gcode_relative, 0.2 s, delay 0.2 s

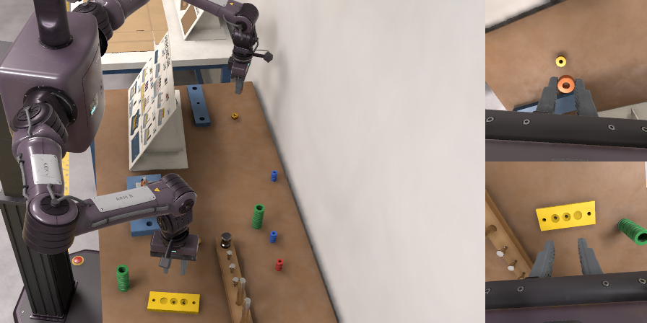R 394 -313 155, 1 0 -100, -100 0 -1, 32. L 496 465 151, 0 -1 -100, -14 -99 1, 23. Base. Camera 525 -1165 1401, 1 71 -70, 99 8 8

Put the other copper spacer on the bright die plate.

T1 G91 G1 X0.4 Y-2.0 Z-0.8 A0.1 B0.1 C0.0 S32.2
T2 G91 G1 X0.4 Y-2.0 Z0.7 A0.1 B0.1 C0.0 S0.0
M100 (base) 0.4 -1.2 -0.1
